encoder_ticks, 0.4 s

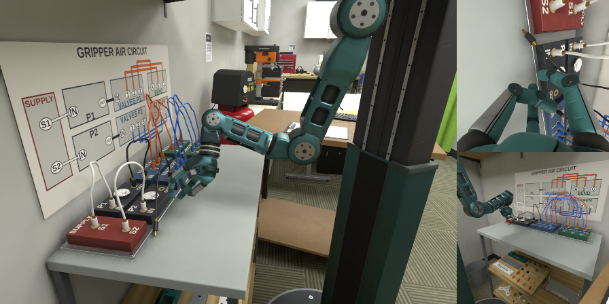R joints 26 9 101 32 -105 39, 507 -127 938, 59 -15 -79, 30 -87 39, 27, tips 0 30 107, 16 9 152, -16 9 152. Torso joints 786. Base. Camera 588 579 1350, -29 -89 -36, -95 31 0
2345,2156,3197,2413,849,2489,27,0,30,107,16,9,152,-16,9,152,786,0,0,2048

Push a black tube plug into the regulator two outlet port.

2280,2209,3085,2512,955,2663,27,0,30,106,16,9,151,-17,10,152,786,0,0,2048
